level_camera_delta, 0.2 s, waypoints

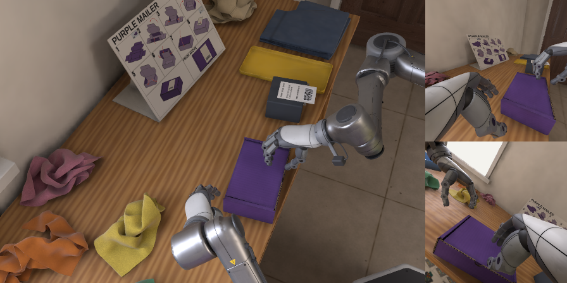R 169 942 708, -22 98 2, -93 -21 30, 33, tips 14 26 134, 25 74 135, 6 75 135, -11 75 131. L 17 963 579, 47 81 34, 45 11 -89, 68, tips 12 -13 134, 25 -96 136, 6 -98 135, -12 -100 132. Base. Camera 1832, -1 77 64, 100 1 0

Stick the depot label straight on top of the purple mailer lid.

R523497533502499506501t499500500i500501500m500500500r500500500 L502484485500501501499t500502500i500503500m500505500r500504500 B500500500
